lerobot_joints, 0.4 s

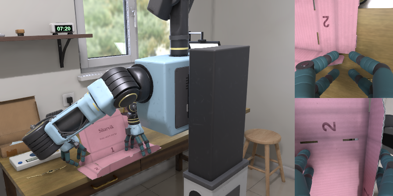R joints 56 30 -83 97 -114 86 66, 391 -84 22, -12 0 -99, -99 0 12, 112, tips 18 -66 131, 19 66 131, -19 67 131, -19 -66 131. L joints 40 45 -54 90 -107 77 124, 479 193 37, 0 -31 -95, -2 95 -31, 16, tips 18 16 131, 19 -16 131, -19 -16 131, -19 16 131. Torso joints 691. Base. Camera -535 673 584, 72 -65 -25, -67 -74 -3
{"right_j1.pos": 55.7, "right_j2.pos": 30.5, "right_j3.pos": -83.0, "right_j4.pos": 97.1, "right_j5.pos": -113.9, "right_j6.pos": 85.8, "right_j7.pos": 65.8, "right_grip.pos": 100, "right_thumb_x.pos": 18.4, "right_thumb_y.pos": -66.0, "right_thumb_z.pos": 130.9, "right_index_x.pos": 18.6, "right_index_y.pos": 66.1, "right_index_z.pos": 130.9, "right_middle_x.pos": -18.6, "right_middle_y.pos": 66.6, "right_middle_z.pos": 131.0, "right_ring_x.pos": -18.6, "right_ring_y.pos": -65.8, "right_ring_z.pos": 131.2, "left_j1.pos": 40.3, "left_j2.pos": 45.0, "left_j3.pos": -54.1, "left_j4.pos": 89.6, "left_j5.pos": -107.2, "left_j6.pos": 76.6, "left_j7.pos": 123.7, "left_grip.pos": 14, "left_thumb_x.pos": 18.4, "left_thumb_y.pos": 15.6, "left_thumb_z.pos": 130.9, "left_index_x.pos": 18.6, "left_index_y.pos": -16.3, "left_index_z.pos": 131.3, "left_middle_x.pos": -18.6, "left_middle_y.pos": -15.8, "left_middle_z.pos": 131.3, "left_ring_x.pos": -18.6, "left_ring_y.pos": 16.0, "left_ring_z.pos": 131.1, "t1.pos": 691.3, "forward.pos": 0.0, "left.pos": 0.0, "turn_left.pos": 0.0}

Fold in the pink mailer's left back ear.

{"right_j1.pos": 55.3, "right_j2.pos": 29.0, "right_j3.pos": -83.0, "right_j4.pos": 93.3, "right_j5.pos": -111.9, "right_j6.pos": 86.0, "right_j7.pos": 63.2, "right_grip.pos": 100, "right_thumb_x.pos": 16.7, "right_thumb_y.pos": -64.8, "right_thumb_z.pos": 131.2, "right_index_x.pos": 18.6, "right_index_y.pos": 65.6, "right_index_z.pos": 130.9, "right_middle_x.pos": -18.6, "right_middle_y.pos": 65.1, "right_middle_z.pos": 131.7, "right_ring_x.pos": -18.6, "right_ring_y.pos": -66.8, "right_ring_z.pos": 131.2, "left_j1.pos": 38.4, "left_j2.pos": 45.0, "left_j3.pos": -55.0, "left_j4.pos": 90.7, "left_j5.pos": -108.8, "left_j6.pos": 74.5, "left_j7.pos": 124.9, "left_grip.pos": 14, "left_thumb_x.pos": 18.4, "left_thumb_y.pos": 15.7, "left_thumb_z.pos": 131.0, "left_index_x.pos": 18.6, "left_index_y.pos": -16.5, "left_index_z.pos": 131.4, "left_middle_x.pos": -18.6, "left_middle_y.pos": -15.7, "left_middle_z.pos": 131.4, "left_ring_x.pos": -18.6, "left_ring_y.pos": 16.3, "left_ring_z.pos": 131.2, "t1.pos": 690.5, "forward.pos": 0.1, "left.pos": -0.2, "turn_left.pos": 0.0}
